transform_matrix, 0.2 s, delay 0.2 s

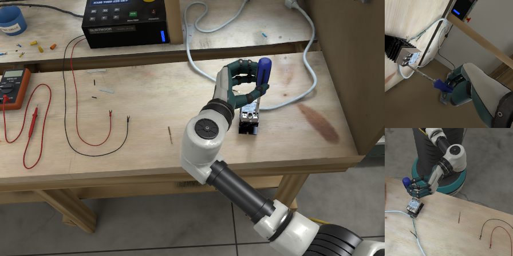R 511 -367 204, -36 -92 -15, 93 -35 -8, 20, tips 14 28 125, 21 62 126, 4 63 125, -13 62 121, -28 57 109. Camera 275 58 770, 40 -36 -85, -73 -68 -6
matrix: -0.026 0.932 -0.363 0.511 0.167 -0.354 -0.920 -0.367 -0.986 -0.084 -0.146 0.204; gripper: 0.020; thumb: 0.014 0.028 0.125; index: 0.021 0.062 0.126; middle: 0.004 0.063 0.125; ring: -0.013 0.062 0.121; little: -0.028 0.057 0.109

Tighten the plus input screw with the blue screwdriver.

matrix: 0.040 0.702 -0.711 0.513 0.170 -0.706 -0.687 -0.369 -0.985 -0.093 -0.148 0.199; gripper: 0.005; thumb: 0.016 0.052 0.116; index: 0.021 0.049 0.122; middle: 0.004 0.058 0.124; ring: -0.012 0.058 0.121; little: -0.028 0.058 0.109
